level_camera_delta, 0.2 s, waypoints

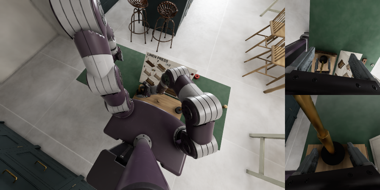R -27 778 331, -71 67 20, 28 1 96, 77. L -176 547 442, 0 100 0, 44 0 90, 92. Base. Camera 856, 0 93 36, 100 0 0

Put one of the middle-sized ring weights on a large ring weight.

R511486497500500500500 L500500500500500500500 B500500500
